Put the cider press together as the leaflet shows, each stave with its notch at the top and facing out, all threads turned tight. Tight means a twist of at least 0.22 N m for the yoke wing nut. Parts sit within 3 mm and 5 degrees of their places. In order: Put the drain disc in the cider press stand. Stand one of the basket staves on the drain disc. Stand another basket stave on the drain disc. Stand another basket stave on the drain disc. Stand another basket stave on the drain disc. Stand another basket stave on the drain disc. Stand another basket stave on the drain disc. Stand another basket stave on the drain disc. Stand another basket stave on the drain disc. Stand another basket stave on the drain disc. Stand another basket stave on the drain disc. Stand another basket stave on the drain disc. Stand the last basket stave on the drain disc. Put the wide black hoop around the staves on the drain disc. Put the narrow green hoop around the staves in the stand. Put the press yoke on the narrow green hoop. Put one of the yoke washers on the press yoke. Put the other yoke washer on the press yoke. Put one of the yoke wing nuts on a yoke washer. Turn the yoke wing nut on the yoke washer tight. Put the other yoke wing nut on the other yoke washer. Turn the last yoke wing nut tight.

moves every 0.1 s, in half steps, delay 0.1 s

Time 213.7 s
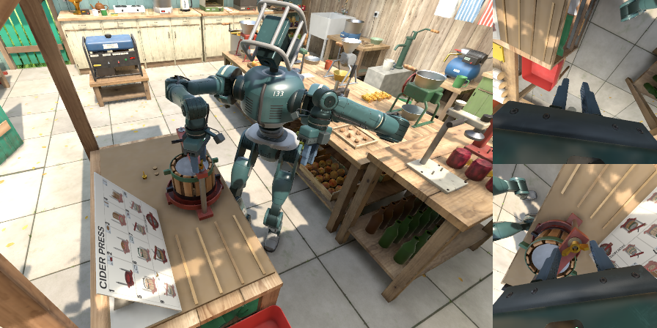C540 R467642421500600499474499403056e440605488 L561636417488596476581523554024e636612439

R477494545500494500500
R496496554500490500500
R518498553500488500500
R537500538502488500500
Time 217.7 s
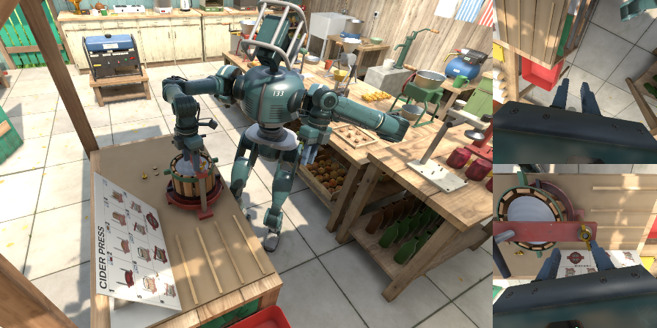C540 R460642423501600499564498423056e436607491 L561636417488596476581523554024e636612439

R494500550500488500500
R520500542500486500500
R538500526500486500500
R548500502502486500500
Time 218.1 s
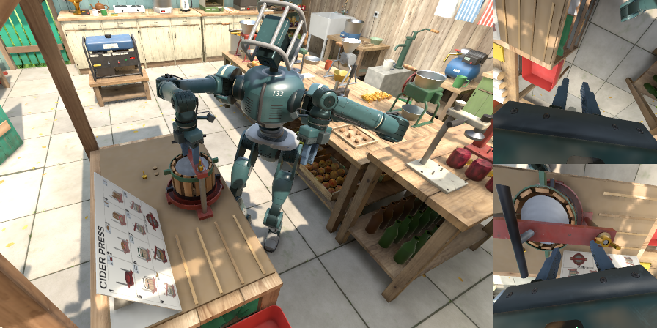C540 R463643431501600498570498429056e431608496 L560636417488596476581523554024e636612439

R546500479502488500500
R531500460500488500500
R514502452500490500500
R493502452
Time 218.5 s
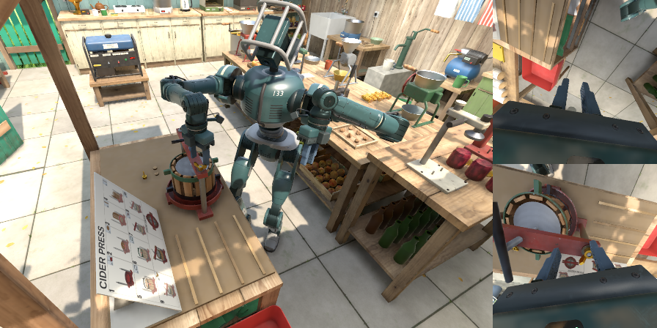C540 R469643423501600500576499435055e438607489 L561636417488596476581523554024e636612439

R484502463498498500500
R491500480
R503500492
R512500500
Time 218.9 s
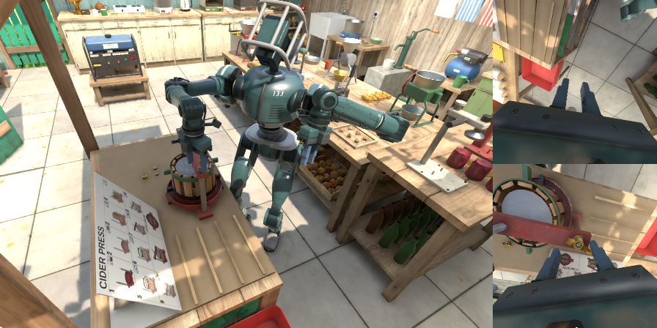C540 R468643419501600499577498436056e442607487 L560636417488596476581523554024e636612439

R514500500
hold
R504500501
hold
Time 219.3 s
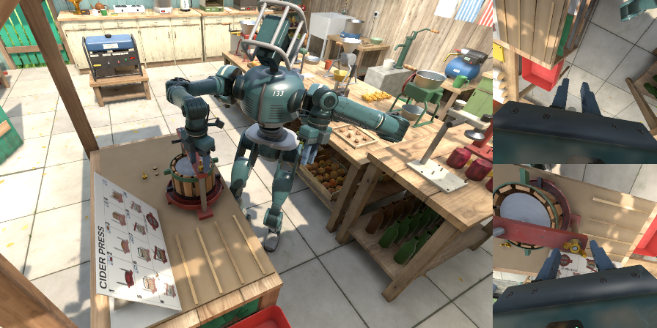C540 R470643419501600499577498436056e442607487 L560636417488596476581523554024e636612439

hold
hold
R500500500500500500474
hold
hold
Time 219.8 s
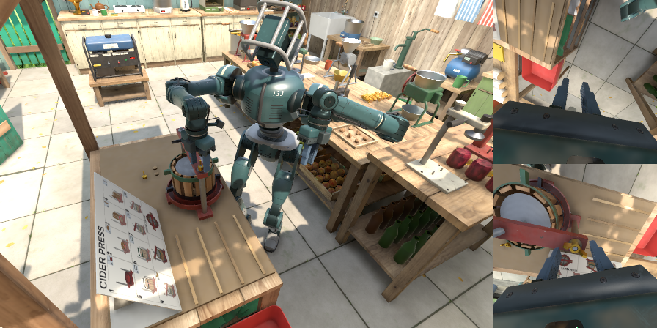C540 R470643419501600499577498436045e442607487 L561636417488596476581523554024e636612439

hold
hold
hold
R498500500500502500500
R498500500500506500500
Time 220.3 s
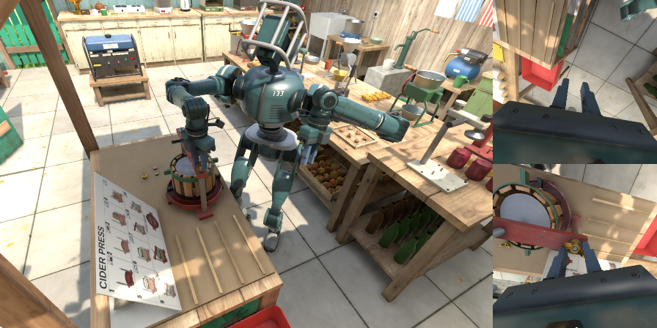C540 R470643419501600499577498436030e442607487 L561636417488596476581523554024e636612439

R498500500500522500500
R498500502500546500500
R498500502500570500500
R500500502500590500500
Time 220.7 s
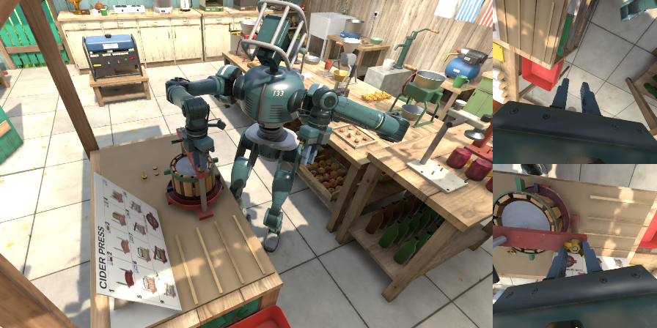C540 R470643419501600499559498419030e442607487 L561636417488596476581523554024e636612439

R500500502500594500500
R500500502500584500500
R498500502500568500500
R498500502500554500500
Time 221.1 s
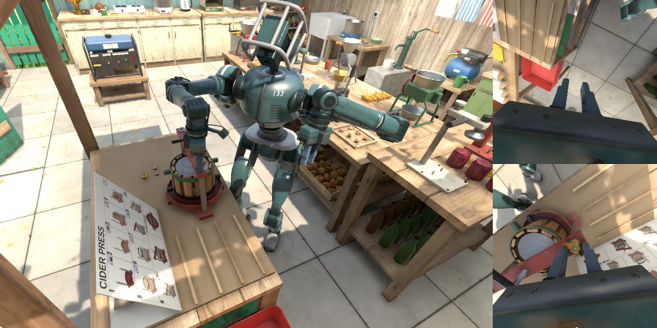C540 R470643419501600499495499400030e442606487 L561636417488596476581523554024e636612439

R500500500500546500500
R500500500500540500500
R500500500500538500500
R500500502500540500500
